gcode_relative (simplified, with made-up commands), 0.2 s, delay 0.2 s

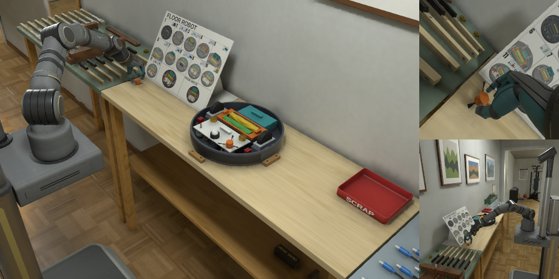R 571 320 25, 0 0 -100, 100 0 0, 23, tips 13 15 104, 13 64 106, 5 36 62. Base. Camera -286 -1152 922, 53 61 -59, 76 -65 1

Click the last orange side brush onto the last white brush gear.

G91 G1 X0.1 Y-0.5 Z-0.7 A0.0 B0.0 C0.0 S14.1
M100 (index) 0.0 -0.9 0.1
